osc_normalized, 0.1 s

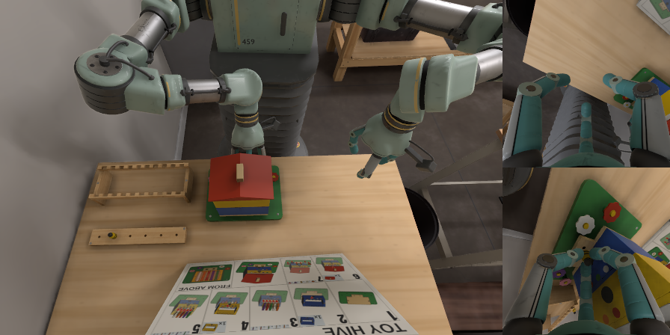R 405 -25 65, 40 4 -91, 91 8 40, 12, tips 0 -13 146, 12 7 146, -13 7 145. L 436 262 189, 0 0 -100, 92 -40 0, 57, tips 0 37 147, 31 -18 146, -32 -18 147. Base. Camera 734 23 705, -46 -6 -89, -7 100 -3

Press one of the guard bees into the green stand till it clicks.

[0.005, 0.000, -0.015, 0.000, 0.000, 0.000, 1.00, 0.000, 0.000, 0.000, 0.000, 0.000, 0.000, 0.000, 0.000, 0.000, 0.000, 0.000, 0.000, 0.000, 0.000, 0.000, 0.20, 0.000, 0.000, 0.000, 0.000, 0.000, 0.000, 0.000, 0.000, 0.000, 0.000, 0.000, 0.000]
